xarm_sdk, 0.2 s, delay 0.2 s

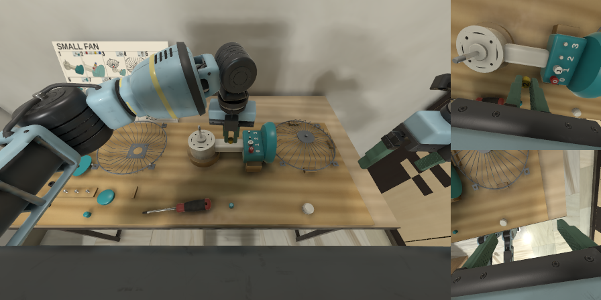R 374 -351 225, 1 0 -100, -2 -100 0, 110. L 508 -16 143, -1 1 -100, -8 -100 -1, 16. Base. Head 0 55. Camera 202 0 513, 58 0 -82, 0 -100 0
right.set_servo_cartesian([373.7, -351.1, 225.4, -179.9, -0.5, -1.4])
right.set_gripper_position(850)
left.set_servo_cartesian([507.9, -16.0, 143.4, -179.7, 0.4, -4.6])
left.set_gripper_position(120)
base.move(0.0, 0.0, 0.0)
head.move(0.1, 54.7)

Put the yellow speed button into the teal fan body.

right.set_servo_cartesian([373.5, -351.1, 225.4, -179.9, -0.5, -1.4])
left.set_servo_cartesian([540.4, -77.8, 137.8, -179.8, 0.3, -8.4])
left.set_gripper_position(3)
base.move(0.1, 0.2, 0.0)
